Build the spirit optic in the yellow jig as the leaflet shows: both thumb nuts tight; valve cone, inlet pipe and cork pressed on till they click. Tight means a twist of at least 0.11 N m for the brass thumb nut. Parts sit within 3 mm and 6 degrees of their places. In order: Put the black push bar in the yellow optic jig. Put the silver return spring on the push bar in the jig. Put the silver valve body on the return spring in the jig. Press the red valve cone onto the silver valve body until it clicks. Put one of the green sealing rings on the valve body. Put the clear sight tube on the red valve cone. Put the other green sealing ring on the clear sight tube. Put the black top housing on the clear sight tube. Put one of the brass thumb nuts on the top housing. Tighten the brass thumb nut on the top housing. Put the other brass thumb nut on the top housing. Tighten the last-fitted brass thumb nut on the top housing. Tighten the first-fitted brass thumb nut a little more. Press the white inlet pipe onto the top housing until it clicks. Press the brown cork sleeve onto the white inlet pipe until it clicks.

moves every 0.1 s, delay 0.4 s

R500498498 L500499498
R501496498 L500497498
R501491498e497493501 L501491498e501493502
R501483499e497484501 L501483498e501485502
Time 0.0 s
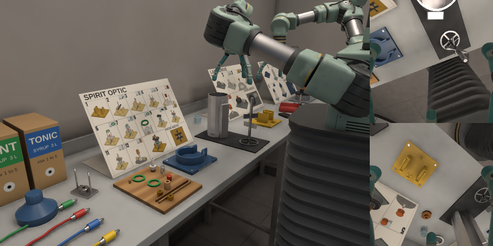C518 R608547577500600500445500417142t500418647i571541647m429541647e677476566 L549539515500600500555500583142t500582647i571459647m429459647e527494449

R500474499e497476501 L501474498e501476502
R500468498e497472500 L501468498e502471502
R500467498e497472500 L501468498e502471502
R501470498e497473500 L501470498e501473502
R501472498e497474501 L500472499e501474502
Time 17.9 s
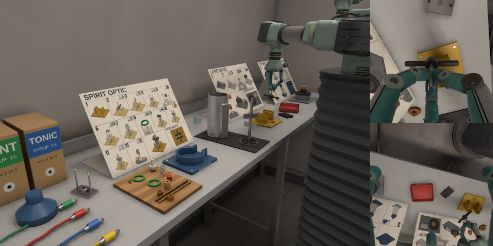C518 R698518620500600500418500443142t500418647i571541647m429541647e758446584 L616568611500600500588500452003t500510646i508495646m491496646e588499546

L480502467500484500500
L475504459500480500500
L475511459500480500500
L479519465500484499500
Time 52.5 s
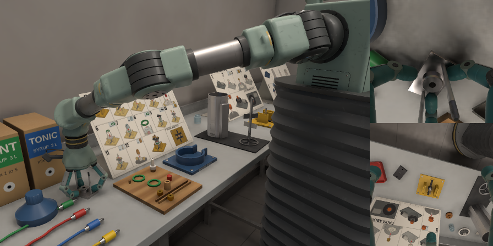C518 R642518574500600500418500443142t500418647i571541647m429541647e702446538 L424609428500600500444500583041t500528633i525486632m475486632e481518400

Lt500498500i496502500m504503500
Lt500502500i496502500m504503500
Li496502500m504502500
Li496503501m500499500
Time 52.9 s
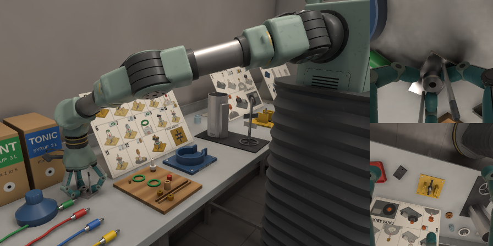C518 R642518574500600500418500443142t500418647i571541647m429541647e702446538 L424609428500600500444500583031t500523633i521488632m479488632e481518400

Lt500499500i500501500m501500500
Lt500496499i497502498m504502498
Lt500494497i495503495m507505495
Li495503496m506504496
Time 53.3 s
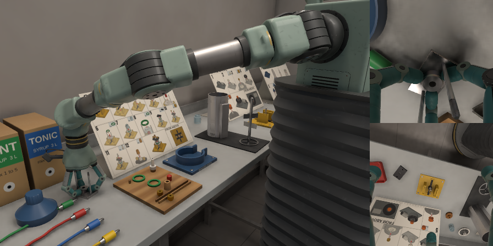C518 R642518574500600500418500443142t500418647i571541647m429541647e702446538 L424609428500600500444500583027t500525633i516490633m482490633e481518400

L501495500t500495497i495503496m506504496
L502489500
L502480499
L502473499i495503497
L501474499m506504496
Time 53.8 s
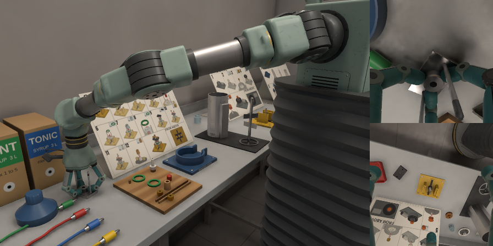C518 R642518574500600500418500443142t500418647i571541647m429541647e702446538 L424609428500600500444500583023t500523632i516491631m484490632e481518400

L501483500t500494497i494504497m507505496
Li493504496m508505495
Lt500493497m508506495
hold
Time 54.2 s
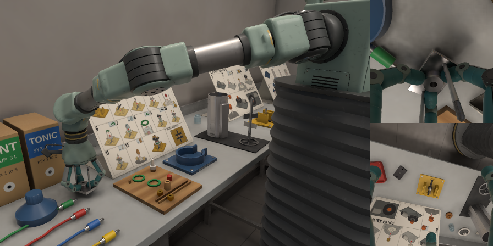C518 R642518574500600500418500443142t500418647i571541647m429541647e702446538 L424603428500600500444500583023t500523632i516491631m484490632e481514396

hold
L502488500
L502478500
L502466499
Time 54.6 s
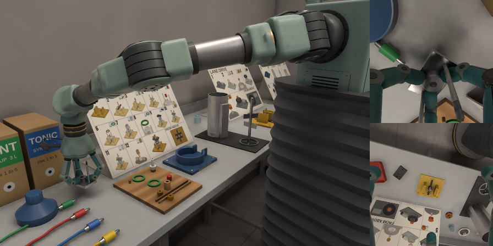C518 R642518574500600500418500443142t500418647i571541647m429541647e702446538 L424600428500600500444500583023t500522632i516491631m484490632e481514396

L502459500
L502455499
L502453500
L501453499
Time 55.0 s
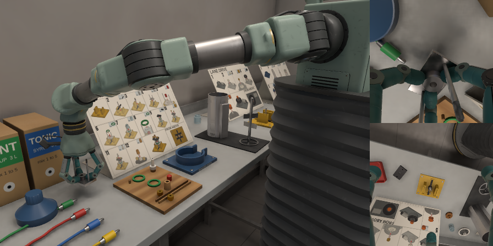C518 R642518574500600500418500443142t500418647i571541647m429541647e702446538 L424596428500600500444500583023t500522632i516491631m484490632e481511394

L501453500
L501453500
L502454500
L502460500
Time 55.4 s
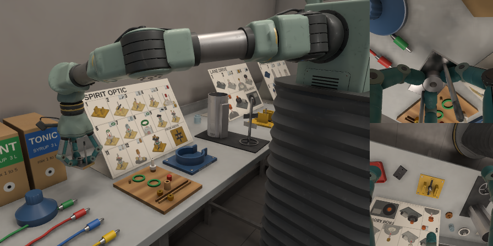C518 R642518574500600500418500443142t500418647i571541647m429541647e702446538 L424581428500600500444500583023t500522632i516491631m484490632e482505389

L502468500
L502480500
L502489500
hold
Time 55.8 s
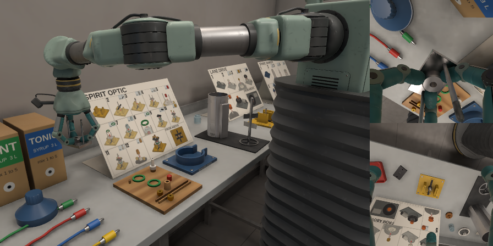C518 R642518574500600500418500443142t500418647i571541647m429541647e702446538 L424565428500600500444500583023t500522632i516491631m484490632e482500387

Lt500493496i493504497m509505494
hold
hold
B500494501
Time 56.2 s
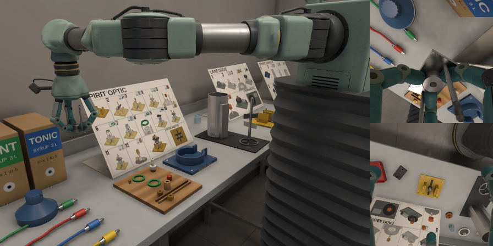C518 R642518574500600500418500443142t500418647i571541647m429541647e702446538 L424559428500600500444500583023t500522632i516491631m484490632e482499387

B501482502
B501469504
B502459505
B502450506
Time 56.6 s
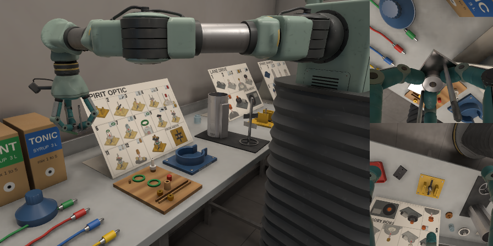C518 R642518574500600500418500443142t500418647i571541647m429541647e703446539 L424559428500600500444500583023t500522632i516491632m485489632e483499388

B502442506
B502438507
B503438508
B503440508
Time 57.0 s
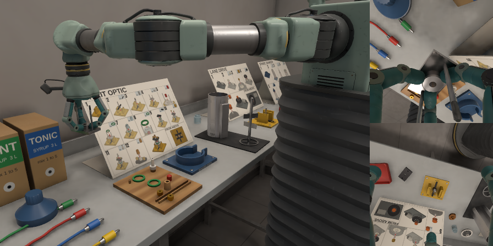C518 R651518582500600500418500442142t500418647i571541647m429541647e715447550 L435559434500600500443500582023t500522632i516491632m485489632e497499395

B502444507
B502451506
B502460505
B501471503
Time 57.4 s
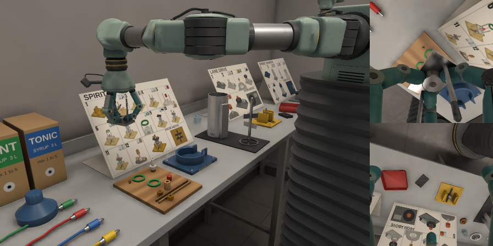C518 R670518600500600500420500440142t500418647i571541647m429541647e733446568 L457559446500600500441500581023t500522632i516491632m485489632e519499409

B500484501
hold
hold
hold
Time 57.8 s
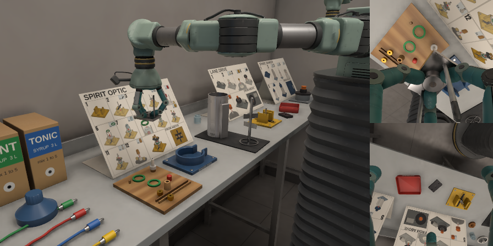C518 R683518613500600500421499439142t500418647i571541647m429541647e745446580 L473558456500600500440500580023t500522632i516491632m485489632e533499418

hold
Li492503495m508507494
hold
hold
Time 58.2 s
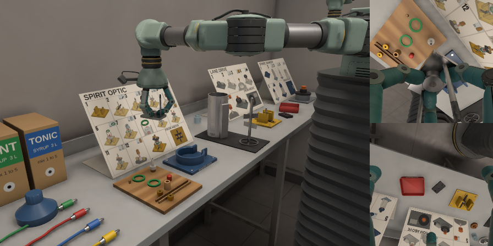C518 R683517613500600500421500439142t500418647i571541647m429541647e746446581 L474560456500600500440500580023t500522632i516491632m485489632e534499419

hold
hold
hold
hold
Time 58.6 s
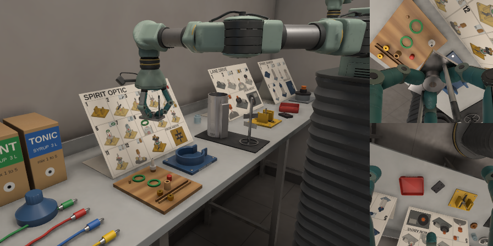C518 R684518614500600500421500439142t500418647i571541647m429541647e746447581 L474559457500600500440500580023t500522632i515490632m484490632e534499419

hold
L510494508500498500500
L518491517500495500500
L530486530500492501500
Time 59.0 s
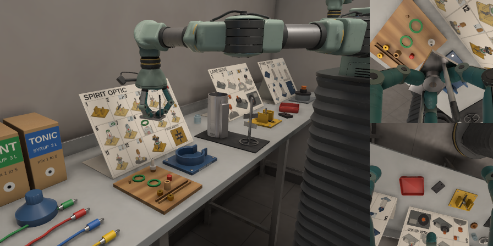C518 R684518613500600500421500439142t500418647i571541647m429541647e746446581 L474559456500600500440500580023t500522632i515490632m484490632e534499419

L539483539500489500500
L547480548500487500500
L551479553500486500500i493505496m509505494
L553478555500485500500
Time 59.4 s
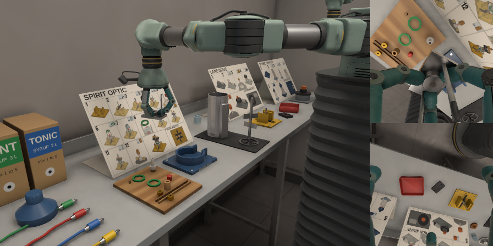C518 R684518613500600500421500439142t500418647i571541647m429541647e746446581 L477558460500600500437500578023t500522632i515490632m484490632e535499418

L554478556500485500500
L554479555500485499500
L554480556501485499500
L554483556501485499500
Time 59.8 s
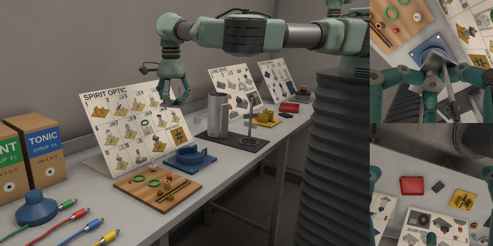C518 R684518613500600500421500439142t500418647i571541647m429541647e746446581 L493552477499600500426500567023t500522632i515490632m484490632e534497420

L554486556500484499500
L554490556500484499500e491497553
L554493556500484500500e494497557
L555497556500484500500
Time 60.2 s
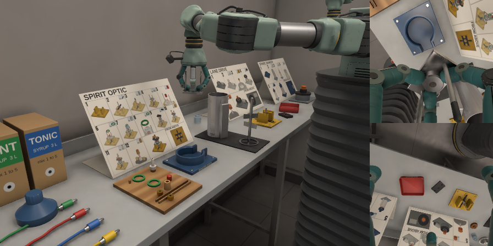C518 R684518613500600500421500439142t500418647i571541647m429541647e746446581 L514544499499600500414500551023t500522632i516491632m485489632e531496431

L555501556500484500500
L555502556501484500500
L554506556501485500500
L554511555501485499500
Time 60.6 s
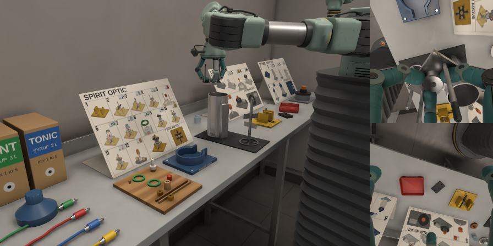C518 R684518614500600500421500439142t500418647i571541647m429541647e746447581 L533542519499600499406500533023t500522632i516491632m485489632e528495450

L553515555501485499500
L552519554501485500500
L552522553500485500500
L551524552500485500500e533527563
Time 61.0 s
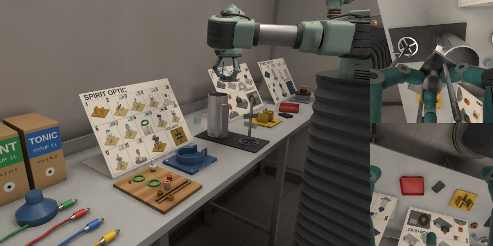C518 R684518614500600500421500439142t500418647i571541647m429541647e746447580 L552544539500600499401500515023t500522632i516491632m485489632e531498474

L551527552501485500500e537528559
L550528551501486500500e541527555
L550530551501486500500e546523554
L549529550501486500500e549515552
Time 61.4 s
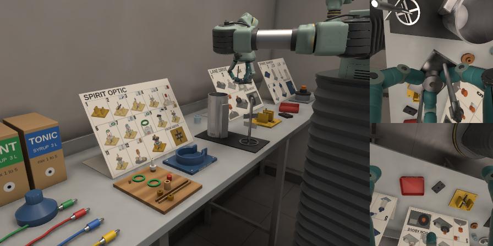C518 R684518614500600500421500439142t500418647i571541647m429541647e746447580 L568551556500600499400500499023t500522632i516491632m485489632e540505497

L549529550501486500500e552513547
L544531546501487500500e552510542
L538534539501489500500e550514535
L527536528501492500500i492503495m508507494
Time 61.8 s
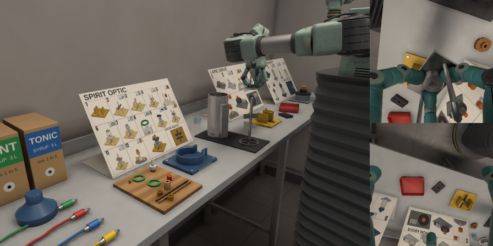C518 R684518614500600500421500439142t500418647i571541647m429541647e746446581 L586562575500600499402500481023t500522632i516491632m485489632e555513516

L517537517501495500500
L508534508501497500500
L503529502e511513502
L501518499e506505502
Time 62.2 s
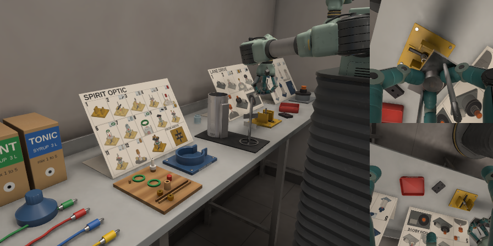C518 R685518614500600500421500439142t500418647i571541647m429541647e746446581 L602573591500600499406500466023t500522632i516491632m485489632e573518529

hold
L500500499
L500498499501500500500
hold
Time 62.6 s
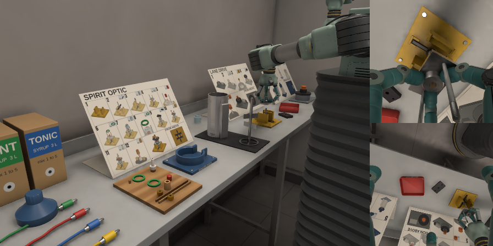C518 R684518614500600500421500439142t500418647i571541647m429541647e746446581 L605586595500600499407500463023t500522632i515490632m484490632e577523530

hold
L499498496
L500498495500501500500
L500498494500502500500
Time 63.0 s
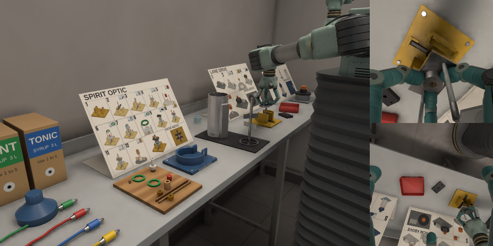C518 R685518614500600500421500439142t500418647i571541647m429541647e746446581 L605587595500600500407500463023t500522632i515490632m484490632e577523530

L501499494500503500500
L501502495
L500505496
L500507498
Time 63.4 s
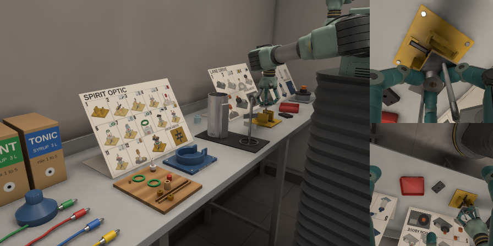C518 R684518614500600500421500439142t500418647i571541647m429541647e746446581 L605587594500600500407500464023t500522632i515490632m484490632e576523530

L499509498
L500513498
L500516498i493505496m509505494
L500515498
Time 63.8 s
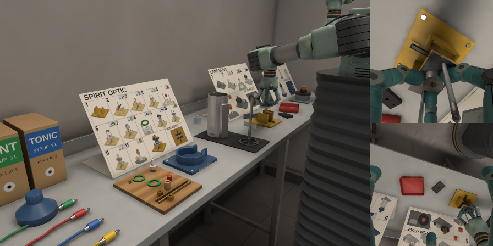C518 R684518614500600500421500439142t500418647i571541647m429541647e746446581 L605589593500600500406500466023t500522632i515490632m484490632e576524529

L500512498
L500506498
hold
hold
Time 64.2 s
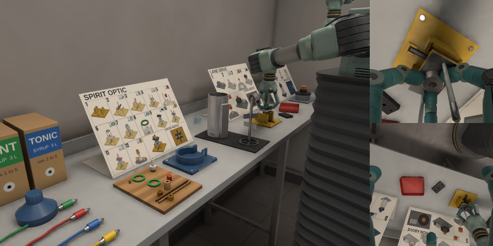C518 R684518614500600500421500439142t500418647i571541647m429541647e746446581 L605593593500600500406500466023t500522632i515490632m484490632e577527529

hold
hold
L500499498t500495498i494504497m507504496
Lt500498499i498501499m502502499
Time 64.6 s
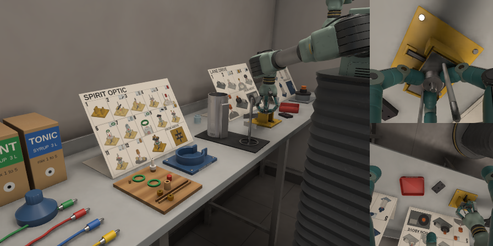C518 R684518614500600500421500439142t500418647i571541647m429541647e746446581 L605596593500600500406500466023t500522632i515490632m485489632e578528529

Lt500501500i501500500m499500500
Lt500502500i502499500m498499500
Lt500503500i503498500m497498500
Lt500504500i504498500m496498500
Lt500505500i506497500m494497500
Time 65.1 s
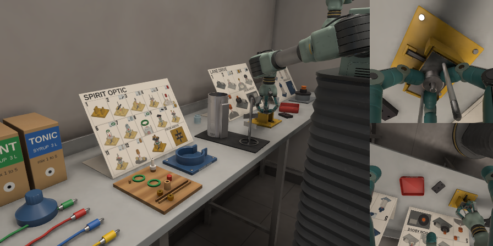C518 R684518614500600500421500439142t500418647i571541647m429541647e746446581 L605596593500600500406500466026t500523632i516489632m483489632e578529528

Lt500502500m495498500
hold
Lt500504502i501500500m499501500
Lt500500501i502500500m499501500
hold
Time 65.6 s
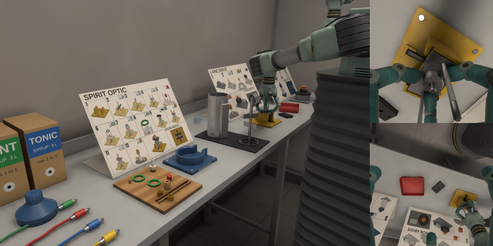C518 R684518614500600500421500439142t500418647i571541647m429541647e746446581 L605596593500600500406500466036t500528632i521487632m478486632e578529529

L499497498m499500501
L499489498t500499500
L500477499
L500465499
L500458498
L500454498
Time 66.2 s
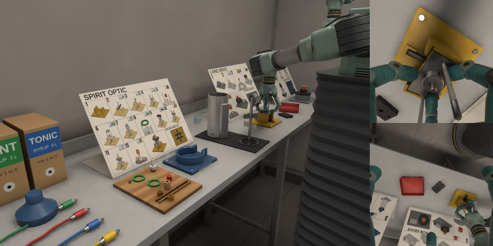C518 R684518614500600500421500439142t500418647i571541647m429541647e746446581 L605596593500600500406500466039t500528633i524486632m476487632e577528529

L499453497
L495451492500499500500
L489451484500498500500
L479456471500497500500
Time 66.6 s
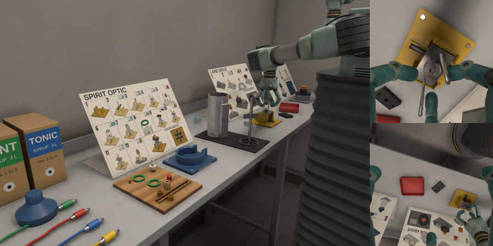C518 R684518614500600500421500439142t500418647i571541647m429541647e746446581 L605584593500600500406500466039t500527633i524486632m476486633e575520529

L469464458500496500500
L461472447500495500500
L456477441500494500500e450495452
L454479438499494499500
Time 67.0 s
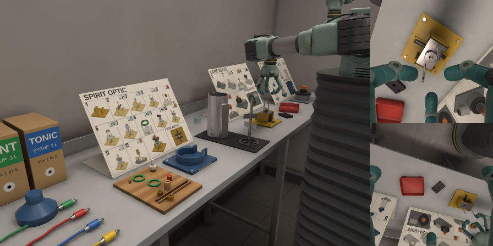C518 R685518614500600500421500439142t500418647i571541647m429541647e746446581 L602566589500600500407500464039t500527633i524486632m476486633e567509527

L453481438499494499500
L453481438499494500500
L454482437499494500500
L453484436499494500500
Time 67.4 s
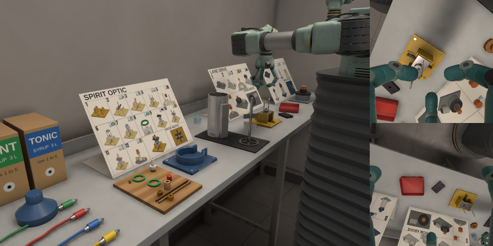C518 R684518614500600500421500439142t500418647i571541647m429541647e746446581 L589558573500600501409500459039t500527633i524486632m476486633e549506511

L453487436499493500500
L452491436499493500500
L452494436500493500500
L452497436500494500500
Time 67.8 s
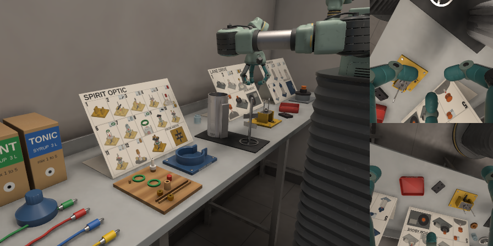C518 R684518614500600500421500439142t500418647i571541647m429541647e746446581 L573551551500600501412500452039t500527633i524486632m476486633e535503488

L453500436500494500500
L453504437499494500500
L453508437499494500500
L453511437499493500500
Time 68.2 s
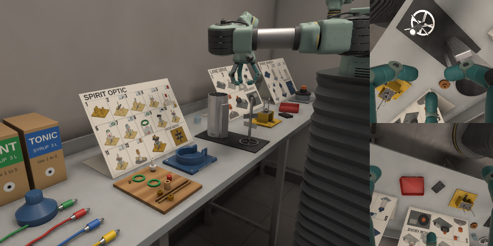C518 R684518614500600500421500439142t500418647i571541647m429541647e746446581 L556549529500600501417500445039t500527633i524486632m476486633e529501461

L453514438500493500500
L454518439500494501500
L455521439500494501500
L456524440499494501500
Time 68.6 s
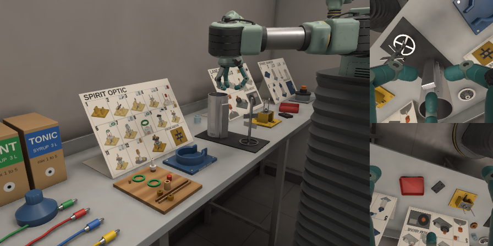C518 R684518613500600500421500439142t500418647i571541647m429541647e746446581 L539551508500600500421501439039t500527633i524486632m476486633e530501435

L456526441499494500500
L457528442500494500500
L457529441500494501500
L457529441500494501500
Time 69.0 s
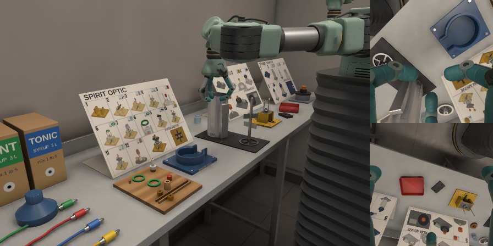C518 R684518613500600500421500439142t500418647i571541647m429541647e746446581 L520559484500600501426501432039t500527633i524486632m476486633e536502415

L457530442500494501500
L459531444500494501500
L462533447500494501500
L469537458
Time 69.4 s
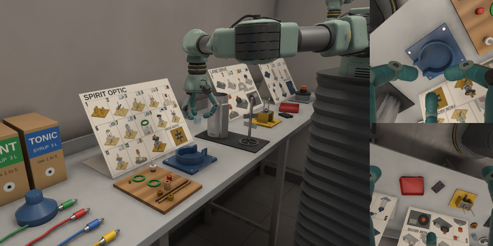C518 R684518613500600500421500439142t500418647i571541647m429541647e746446581 L504569463501600500432501427039t500527633i524486632m476486633e542501404

L478541470499497501500
L488540483
L495533491
L499520497
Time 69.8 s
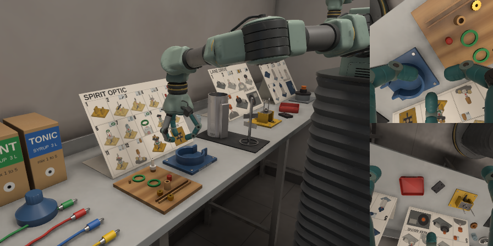C518 R684518613500600500421500439142t500418647i571541647m429541647e746446581 L491580447501600501436501423039t500527633i524486632m476486633e543502403

hold
hold
hold
L502498499
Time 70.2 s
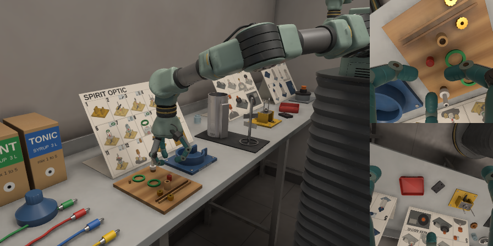C518 R684518613500600500421500439142t500418647i571541647m429541647e746446581 L486593440500600500438500422039t500527633i524486632m476486633e541506406

L502499500t500496500i497502501m504502500
L503505500t500495500i496502501m505503500
L504512501501500500500i496502500
L504519501t500499499i497501499m503501499
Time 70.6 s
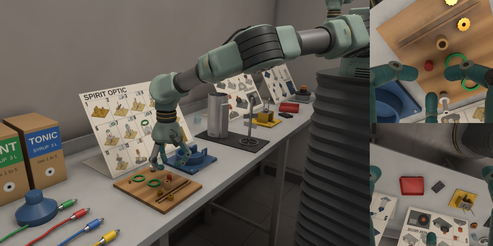C518 R684518613500600500421500439142t500418647i571541647m429541647e746446581 L486595440500600500438500422039t500527633i524486632m476486633e541506406

L504522501t500496497i493504496m507504496
L503522501t500501499i498501499m502501499
L502519501t500497498i494503497m506503497
L501512500t500501502i502499502m497498502
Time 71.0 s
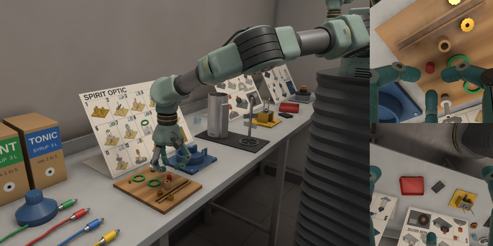C518 R684518613500600500421500439142t500418647i571541647m429541647e746446581 L487600441500600500438500422029t500523632i520488632m481489633e540507407

hold
hold
L502498500
hold
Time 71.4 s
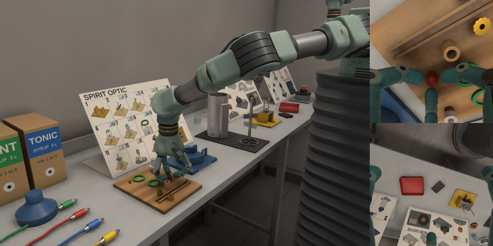C518 R684518613500600500421500439142t500418647i571541647m429541647e746446581 L487606441500600500438500422022t500521631i516491630m485491630e539510410

Lt500495500i496502500m503502500
Lt500494500m504503500
Li496503500
Lt500496500i496503500m504503500
Lt500496500i496503500m504502500
